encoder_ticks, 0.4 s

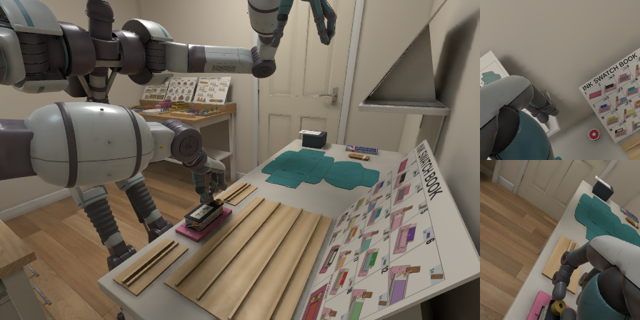R joints 93 45 -97 121 76 -43 -15, 494 10 50, 0 0 -100, 1 100 0, 0, tips 14 46 133, 35 70 136, 9 56 87. L joints 103 53 -46 118 68 -105 51, 660 240 496, 0 0 -100, -100 0 0, 119, tips 22 14 152, 30 -130 154, 6 -130 154. Torso joints 483. Base. Camera 906 -455 412, -51 78 -36, 84 54 -2
3107,2561,945,3427,2916,1554,1877,0,14,46,133,35,70,136,9,56,87,3215,2646,1529,3386,2819,852,2632,119,22,14,152,30,-130,154,6,-130,154,483,0,0,2048

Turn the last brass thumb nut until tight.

3106,2562,945,3427,2915,1555,1877,0,26,49,131,29,66,133,9,56,87,3215,2645,1529,3386,2819,852,2632,119,22,14,152,30,-130,154,6,-130,154,483,0,0,2048
